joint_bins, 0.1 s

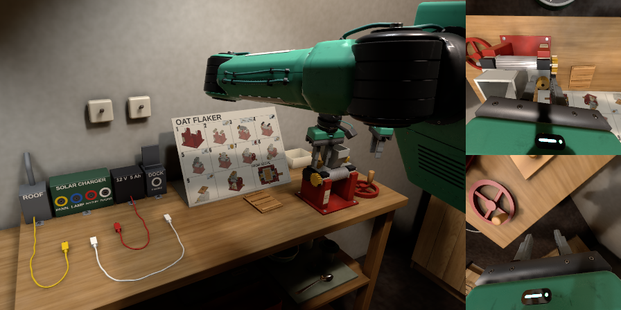R joints 78 44 -101 76 -95 68 -36, 670 -337 956, 1 0 -100, 94 -33 1, 46. L joints 81 19 -102 99 73 -76 84, 544 6 1009, 10 0 -100, -1 100 0, 29. Torso joints 812. Base. Camera -281 598 1447, 86 -31 -40, -32 -95 3

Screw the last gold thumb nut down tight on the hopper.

128 128 128 128 128 128 128 106 128 127 130 123 135 126 123 68 128 128 128 128
